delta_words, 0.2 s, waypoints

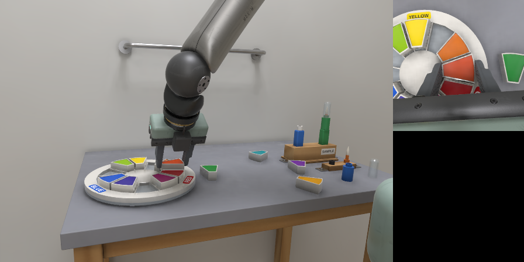R -51 182 587, -16 85 51, 95 0 31, 50. Camera 1009, 0 19 98, 100 -2 0

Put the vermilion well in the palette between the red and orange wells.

R down 8 tipaway 0 close 10
